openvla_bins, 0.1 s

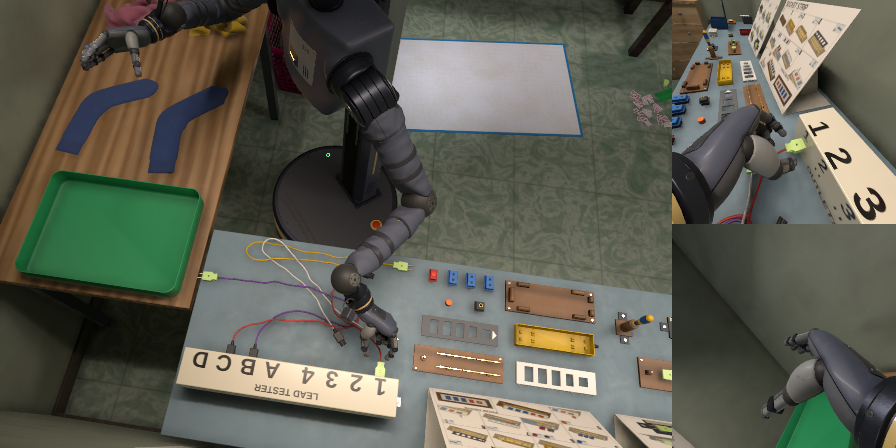R -529 -372 1184, -6 94 -35, -95 -16 -26, 96, tips 15 -12 123, 21 106 124, 4 106 125, -13 107 122, -28 104 102. L 102 325 1257, -12 88 46, -99 -16 6, 21, tips 15 -23 124, 15 -75 125, 7 -44 68, -10 -41 60, -22 -40 55. Base. Camera 1383, 2 -40 -92

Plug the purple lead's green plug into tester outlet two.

128 127 128 128 128 128 255 128 128 128 128 128 128 128 128 128 128 128 128 128 128 128 113 119 129 129 132 139 57 128 128 128 128 128 128 128 128 128 128 127 129 128 128 129 128 128 128
